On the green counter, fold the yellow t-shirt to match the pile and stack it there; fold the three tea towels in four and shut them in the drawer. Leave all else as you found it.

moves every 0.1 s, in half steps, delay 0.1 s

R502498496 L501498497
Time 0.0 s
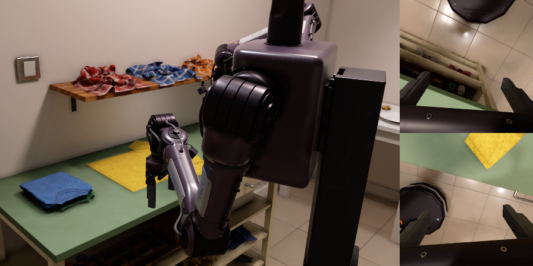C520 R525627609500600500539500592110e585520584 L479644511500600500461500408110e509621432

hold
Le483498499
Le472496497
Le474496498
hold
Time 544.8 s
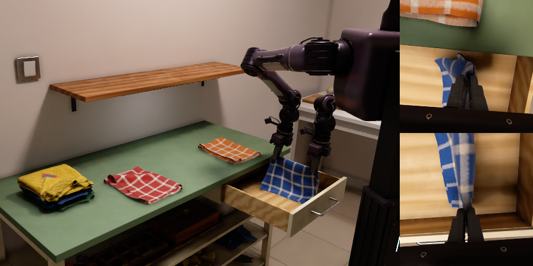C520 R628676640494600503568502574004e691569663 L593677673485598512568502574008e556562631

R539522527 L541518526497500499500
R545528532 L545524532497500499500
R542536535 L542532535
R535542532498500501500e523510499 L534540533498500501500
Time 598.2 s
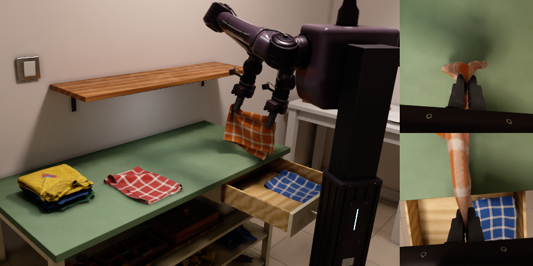C520 R581638669479597514568504573004e659568693 L548630699476595517568504574006e519524644

R515496486492498491500e493480504 L512512490497500495500e492524503
R511496491494500494500e497486502 L508506495e497516502
hold
L503498498500500500500
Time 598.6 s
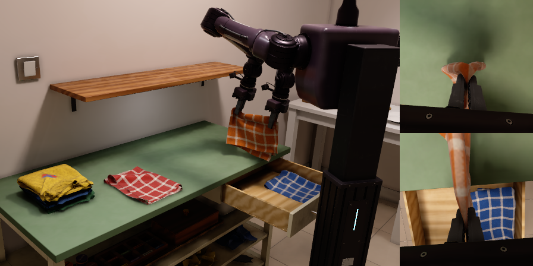C520 R583638667485598509568504573004e657564694 L549633697479596516568503574006e517528644

hold
hold
hold
hold
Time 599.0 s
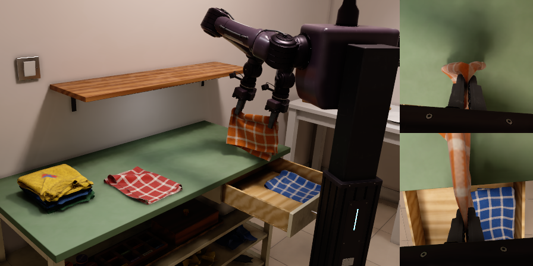C520 R583638667485598509568504573004e657564694 L549633697479597515568503574006e517528644

L502498499
hold
B495502500
B486506500
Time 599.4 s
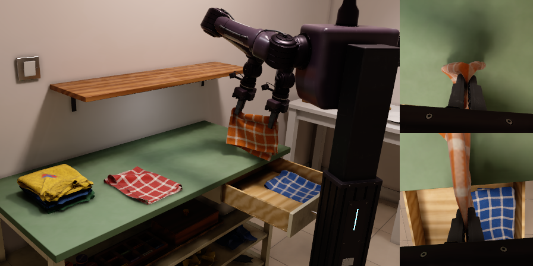C520 R583638667485598509568504573004e657564694 L549633697479597515568503574006e517528644

B476511500
B466515500
B458518500
R500498493 B451521499
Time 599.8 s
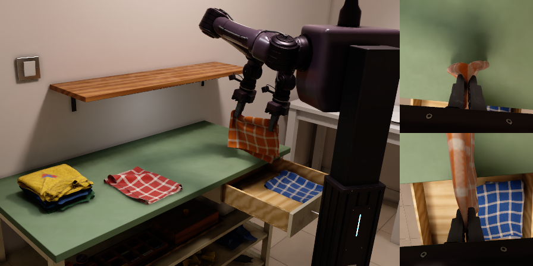C520 R581638654485598509568504573004e655564684 L548633685479597515568503574006e515528633

B446524499
B442525499
B441526500
B440526500
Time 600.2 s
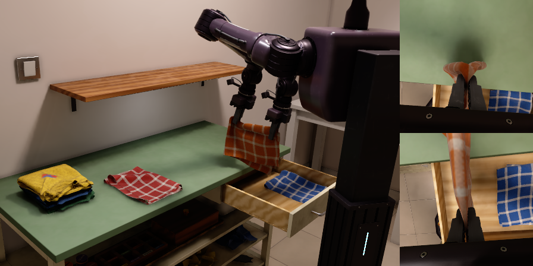C520 R577638627485598509568504573004e652564658 L544633658479597515568503573006e512528608

B441526499
B444524499
B449522500
B455519500
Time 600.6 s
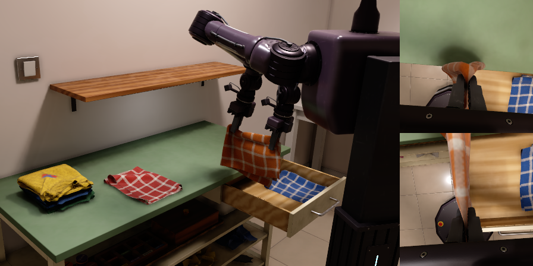C520 R573638599485598510568503573004e648564630 L540632630479597516568503573006e508528581

B462517499
B471513500
B480509500
B490504500
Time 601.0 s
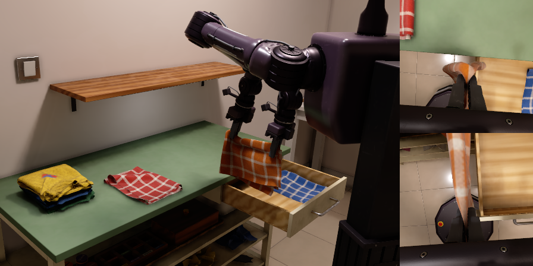C520 R571638583485598510568503573004e645564612 L537632614479596516568503573006e505528562

hold
hold
hold
hold
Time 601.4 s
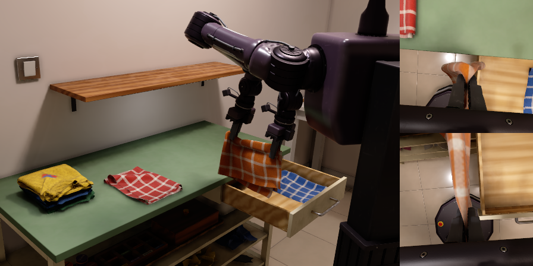C520 R571638583485598509568504573004e645564609 L537633613479597515568503573006e505529560

hold
hold
hold
hold
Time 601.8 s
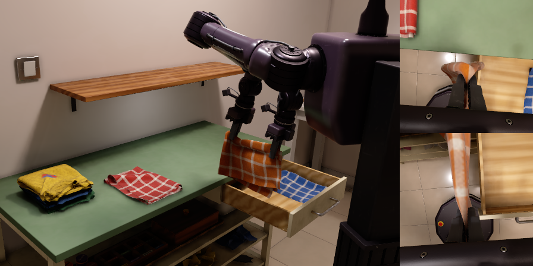C520 R570638581485598509568504573004e645564609 L537632612479597516568503573006e505528559

hold
hold
R502498496
hold
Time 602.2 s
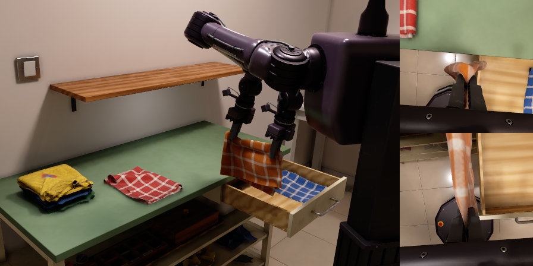C520 R571638582485598509568504573004e645564609 L537633613479597515568503573006e505528559

hold
hold
hold
hold
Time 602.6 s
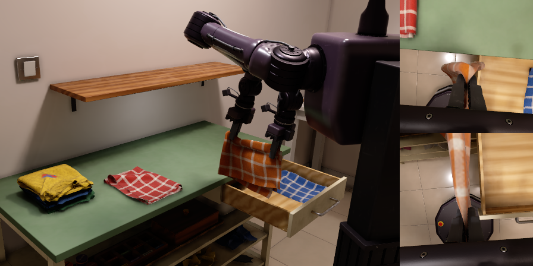C520 R571638582485598509568504573004e645564609 L537633613479597515568503573006e505528559

hold
hold
hold
hold
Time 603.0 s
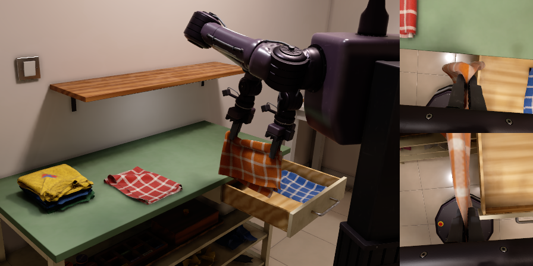C520 R571638582485598509568504573004e645564609 L537633613479597515568503573006e505528559

hold
hold
hold
hold
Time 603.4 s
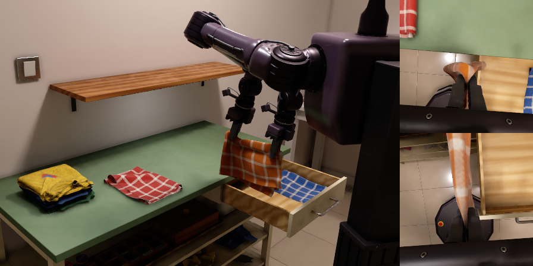C520 R571638582485598509568504573004e645564609 L537633613479597515568503573006e505528559

hold
hold
hold
hold
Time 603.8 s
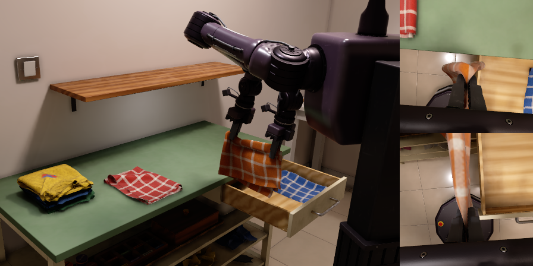C520 R571638582485598509568504573004e645564609 L537633613479597515568503573006e505528559

hold
hold
hold
hold
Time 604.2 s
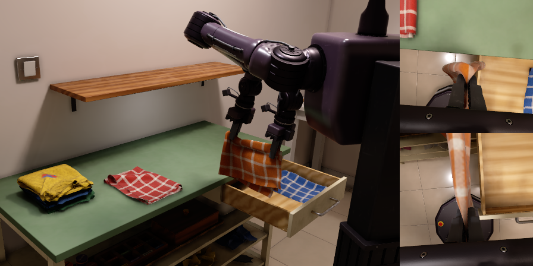C520 R571638582485598509568504573004e645564609 L537633613479597515568503573006e505528559

hold
R496508491e490488499 L496506491500500500500
R492518484499500498500e479480497 L491516482
R486526478e472480494 L486526478497498499500
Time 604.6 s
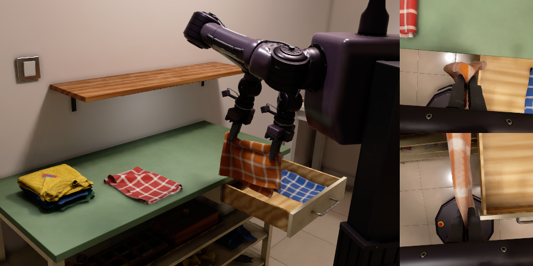C520 R570640581485598509568504573004e644563609 L536634612479597515568503573006e504529559

R484534479499500498500e473490492 L486536478e486530493
R489542483e479506490 L489544483499500498500e483544492
R495548489497498499500 L493550490499500498500
R499556491496500498500 L497556492499500498500
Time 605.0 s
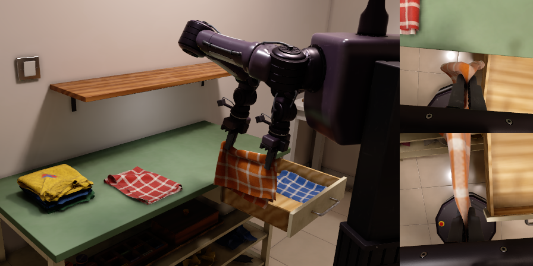C520 R566648577487599508568503573004e637561607 L533643608480597513567503574006e501535557

R500558493 L500556493499500498500e499544506
R501546494499500498500 L498546494499500498500e494546499
R499530496e499524491 L499532496498500497500e497532499
R499516496e504520495 L502514496
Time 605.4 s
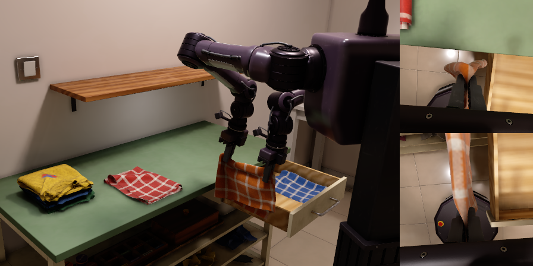C520 R566659576489599506568503573004e636567604 L532654607482598512568504574006e500544557

hold
R504498499500500500500
hold
hold
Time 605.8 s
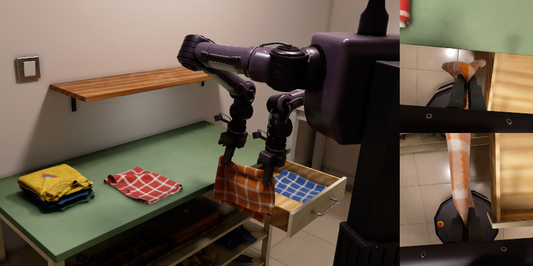C520 R566661576488599506568503573004e636570604 L533655607483598511568503574006e500545557

R502502499 L502502499
R502512499e500514500 L502512499e502516503
R503528498e500530500 L502528499e501532502
R503542498e500542500 L502542499e502544503
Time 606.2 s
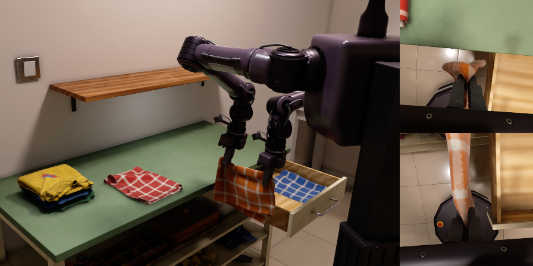C520 R566663576489599506568503573004e636571603 L532658607483598511568503574006e500546557

R502550499e499546498 L502550499e503548505
R502546499e499546498 L502546499e502546503
R502540499e500542500 L502538499e501544502
R503538498e500542500 L503536498e501542502
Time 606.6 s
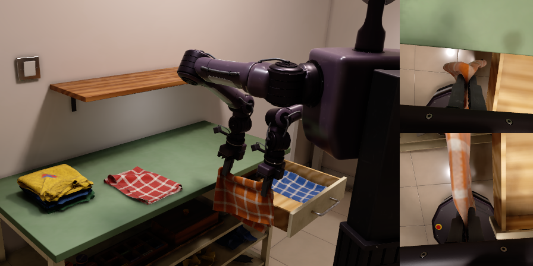C520 R566674576489599506568503573004e636581603 L532669607483598511568503574006e500556558

R503540498e500542500 L503538498e502542503
R502534499e501538502 L502534499e501540502
R502520499e499528503 L502520499e500530500
hold
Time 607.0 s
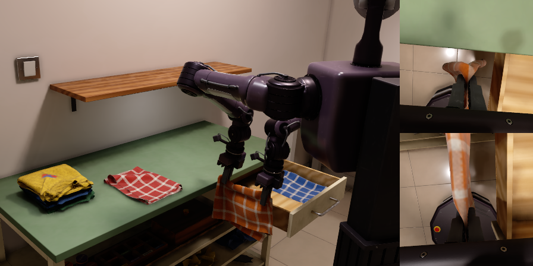C520 R566682576489599506568503573004e636590603 L532677607483598511568503574006e500565557

hold
hold
hold
hold
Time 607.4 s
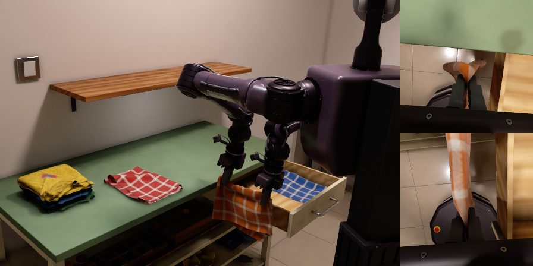C520 R566682576489599506568503573004e636591604 L533677607483598512568503574006e500567557

hold
hold
hold
hold
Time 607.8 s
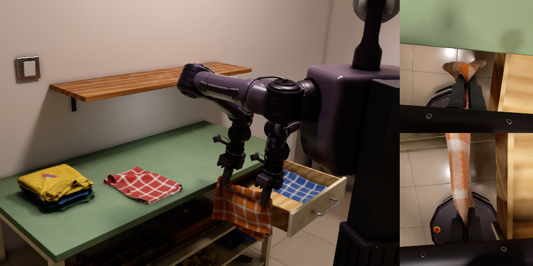C520 R566682576489599506568503573004e636591604 L532677607483598511568503574006e500567557

hold
B503495500
B510484500
B518471500
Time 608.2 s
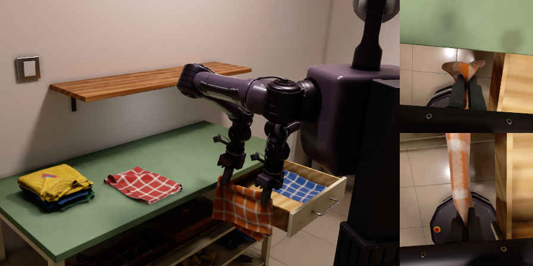C520 R567682576489599507568503573004e636591604 L533677607483598512568503574006e501567558

R509498506498500501500 B525461499
B529455499
B529455499
B524461500
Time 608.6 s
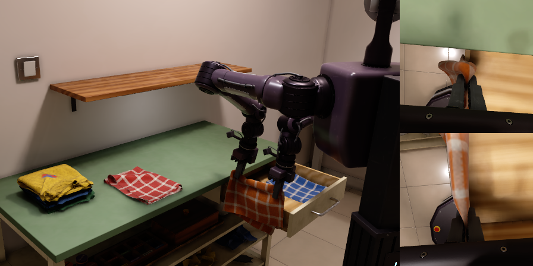C520 R582682593488599506568504573004e650591618 L549677624482598511568504573006e514567572

B518472500
B510485500
hold
hold
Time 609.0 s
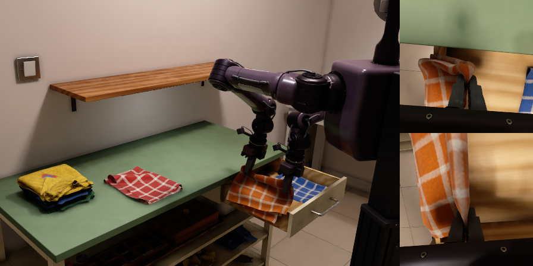C520 R590682602488599506568504573004e660591629 L557677633482598511568504573006e524567583

hold
hold
hold
hold
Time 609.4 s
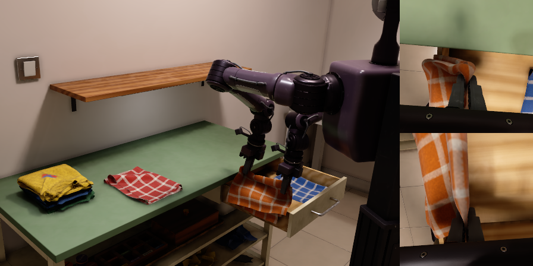C520 R589682601489599506568503573004e659591629 L556677632483598512568503574006e523567583

hold
hold
hold
hold
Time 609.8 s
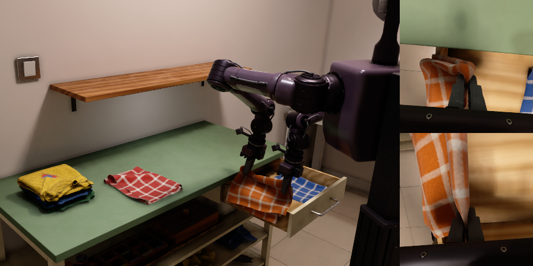C520 R590682601489599506568503573004e660591629 L556677632483598512568503573006e524567583

hold
hold
hold
hold
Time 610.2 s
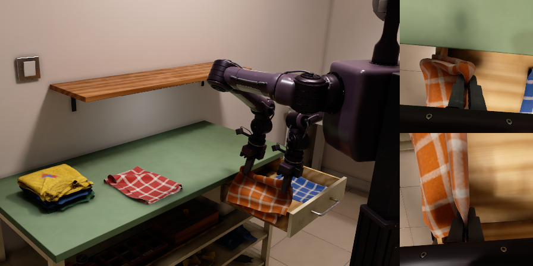C520 R590682601489599506568503573004e660591629 L556677632483598512568503573006e524567583

R503500501 L504498499
R511502509498500501500 L513502508498500501500
R522508519496500501500 L522508522497500502500
R530514528494500502500 L533514531495498503500
R535518535494498502500 L540516539494498502500
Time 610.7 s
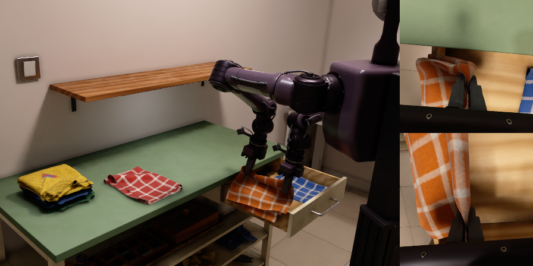C520 R591683604488599505568505573004e663591631 L558678635482598510568505573006e527568586

R535518535495498503500 L541520540495500503500
R533518531496500505500 L536524536496500505500
R530520528496500505500 L535526535498500504500
R529522529496500505500 L536528536498500504500
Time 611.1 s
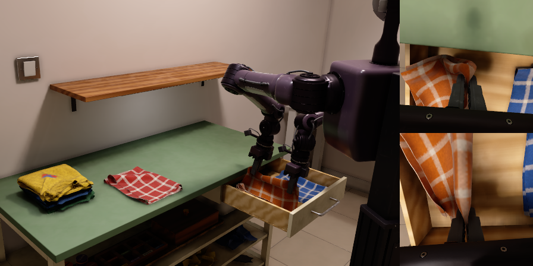C520 R599687611486599500567509573004e673592634 L567683643479598506567510574006e538572597

R528526527494500506500 L535532535496500505500
R526528526494500506500e534504504 L534536533494500506500
R524528522496500505500 L530536531496498505500
R519528518495500503500 L528536527496498505500
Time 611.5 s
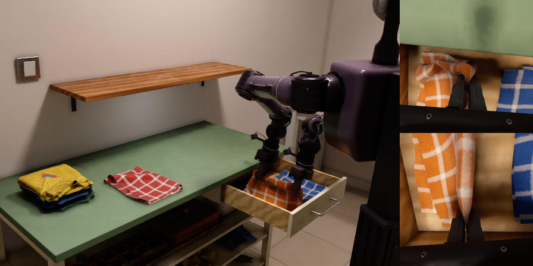C520 R604693618482598497567514573004e682594635 L574690651476597502566515573006e552580604

R517530515495500503500 L523534521498500504500
R513530513496500505500 L518534517498500504500
R511530509498500504500 L514534515498500504500
R511526509497500502500 L513532513498500504500
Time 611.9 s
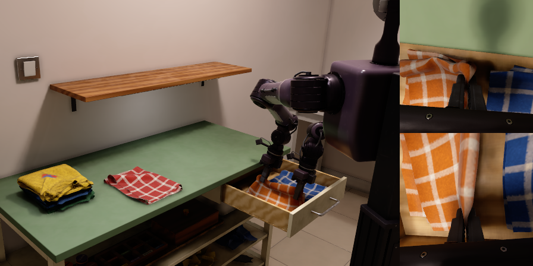C520 R608700622479598493566519573004e687596635 L579699657473596499565519574006e566588607

R509520506497500502500 L508524509
R506514501498500504500 L506514506499500503500
R503506501 L503504501
hold
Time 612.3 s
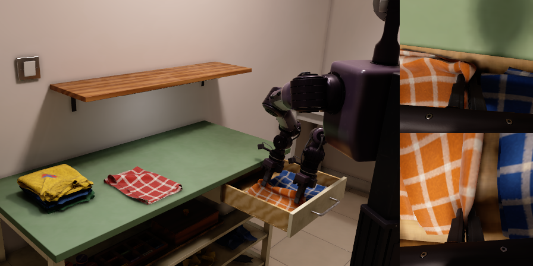C520 R610705623477597491566522572004e689599634 L581705660471596497564522573006e577594607

hold
hold
hold
hold
R499498498 L496498498
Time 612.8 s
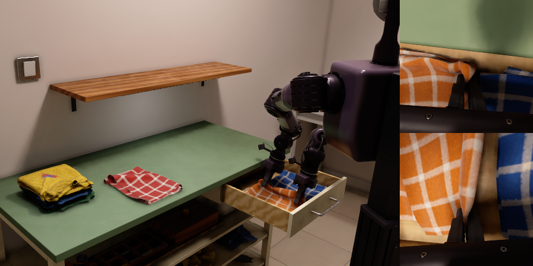C520 R610705624477597491566522572004e689599634 L582705659471596497564522573006e578594607

hold
hold
R499500498
hold
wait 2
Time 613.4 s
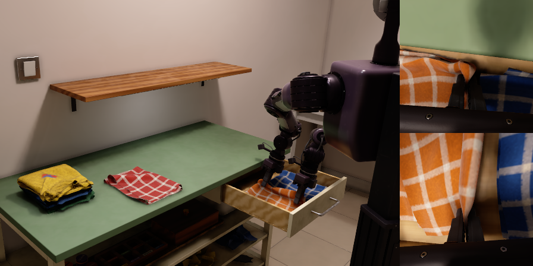C520 R610706624477597491566522572004e689599634 L581705660471596497564522573006e578595607

R502498499498500501510 L501496497500500500503
R504496502498500501516 L502496499500500500510
R505494504 L506496501
R506494506500498500523 L507494503500500500516
R507494507 L505492504
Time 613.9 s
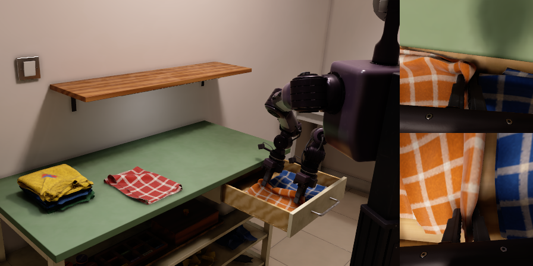C520 R610705624477597490566523572021e690598634 L582705660471596497564522573006e579595607

R510492508502500499511 L504492502500500500510
R509490506 L504490499
R508486509 L504486499
R510480508e507482507 L507478503
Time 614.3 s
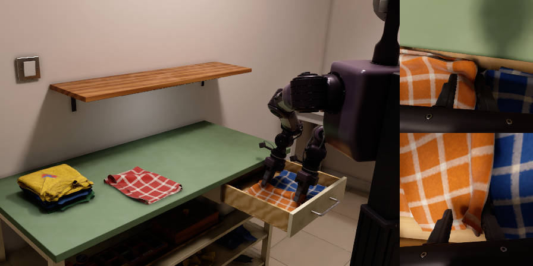C520 R612704626477597491565522573042e692597634 L583703662471596496564522573028e581595607

R510472508500500500504 L508472502
R510464508 L507464500
R508458504 L506460498500500500503
R504456499501500497500 L506456494502500499500
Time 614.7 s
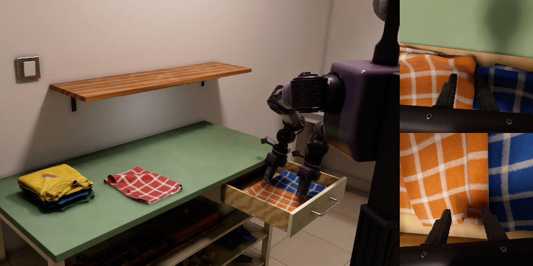C520 R614698628477597491565522572046e695593636 L585698663471596496564522573028e580591608

R501456494504500495496 L500452488505500497500e454456506
R497452492506500494500 L496448486506502494500
R494450487504500492494 L493446483506502494500
R494450487504500492500 L494446480506500494500
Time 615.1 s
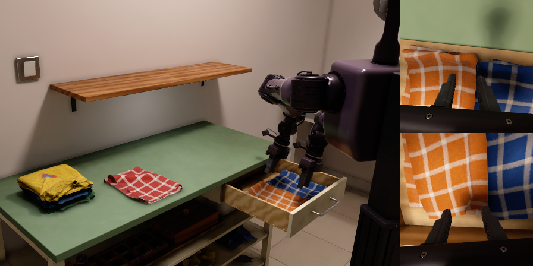C520 R615688628480598493566519573044e696588637 L585687662473596500565519573031e569581609

R493452486504500492500e478474507 L492446477504500495500
R487450480504500492500e468472506 L487444470504500495500
R481448472503500491496e457474504 L485444467506500494500
R480456470503500491500e453476502 L482452466507500493500
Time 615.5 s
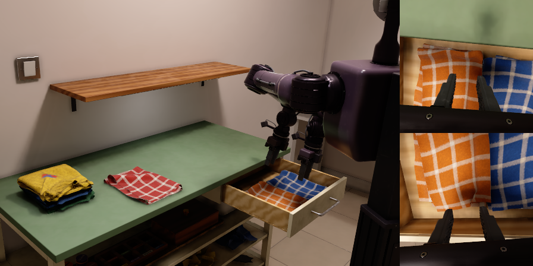C520 R613677625485599496567513573040e691582639 L583675657477597504566513574031e556572606

R482468476503500491500 L484464472506502494500
R491482487 L492480484502502496500
R499494496
hold
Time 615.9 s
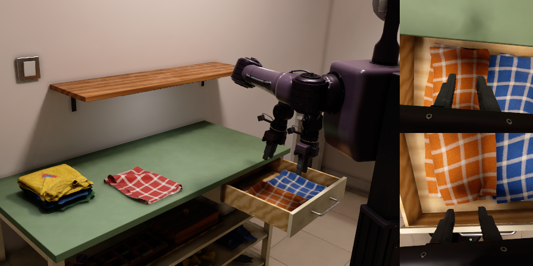C520 R609670620491600499567507573036e683578639 L580668651481598508568507573031e545567601

hold
L501498497
hold
R499504496499500498491 L498498497
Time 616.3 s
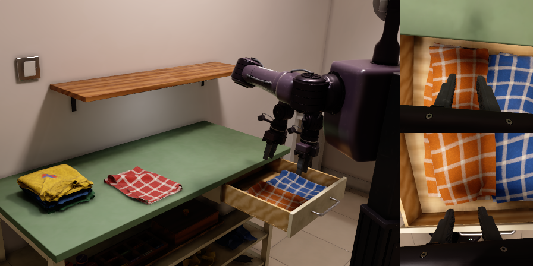C520 R609670620491600498567507573036e683578639 L580668651481598508568507573031e545567601

R500514488497500495500 L496496501
R497528481496500493482 L491490501501500502503
R493540471495500492500 L487484502
R492548467495500492484 L483482504501500502505
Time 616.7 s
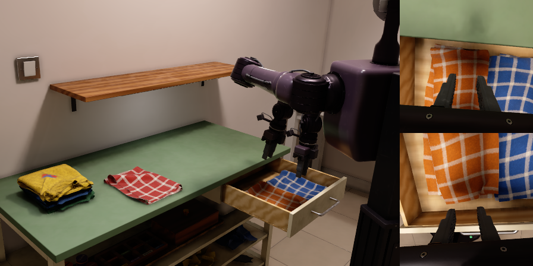C520 R609673618494600496568507573025e680580638 L579667652481598508567507573031e544566601

R491550465496500493500 L479480504
R494550468496500493500 L479476504
R494550468496500493500 L477474505
R496550469496500493500 L477476505501500502503
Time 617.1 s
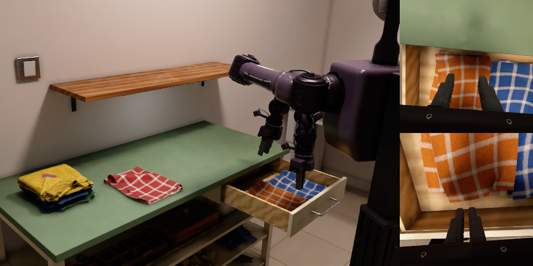C520 R607684611500600492568506573008e672588635 L574662653480598509567507574036e542564599

R496550469494500494500 L477476505
R497548471494498494492e470524479 L479476504501500502500
R499544477494498494500 L482480505
R499542484495500496500 L487486502501500502504
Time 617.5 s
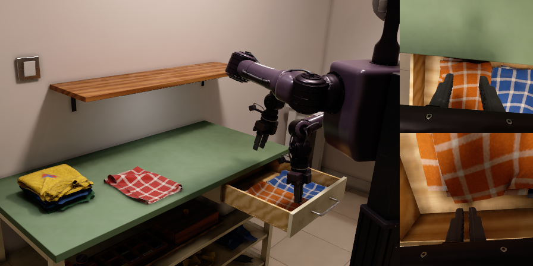C520 R605696605506599488568505573008e665594630 L569657654480597509567507574039e539561597

R502540489 L491490501
R504534492 L496492501
R501524494
R502516496
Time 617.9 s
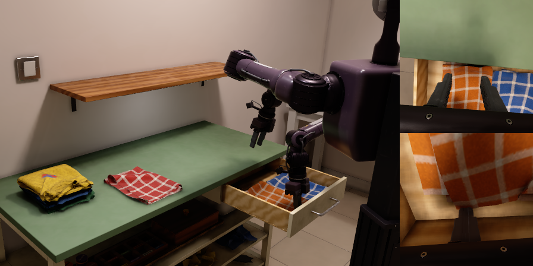C520 R605705602508599485568506573000e662599627 L566655655479597510567507574043e538560596

hold
hold
hold
hold
L503498498
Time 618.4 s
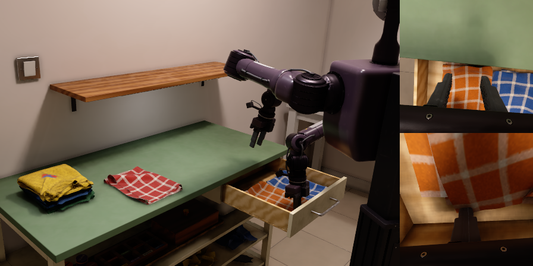C520 R605707602508599485568506573000e662601626 L566655655479597510567507574043e538560596

L506498498
hold
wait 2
R502504499
R503510498
